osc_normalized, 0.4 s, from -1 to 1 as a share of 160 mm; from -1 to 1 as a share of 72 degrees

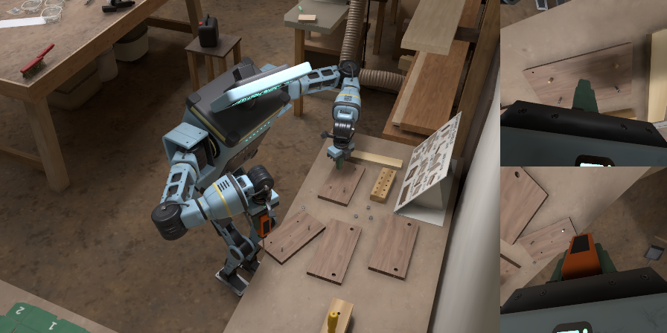R 404 -271 1017, 0 0 -100, -26 -96 0, 42. L 378 278 861, 0 0 -100, 25 97 0, 0. Base. Camera 1136 -1112 2312, -50 54 -68, 77 64 -5

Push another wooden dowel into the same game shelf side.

[0.000, 0.000, 0.000, 0.000, 0.000, 0.000, 0.42, 0.000, 0.000, 0.000, 0.000, 0.000, 0.000, 1.00, 0.045, -0.142, 0.000]
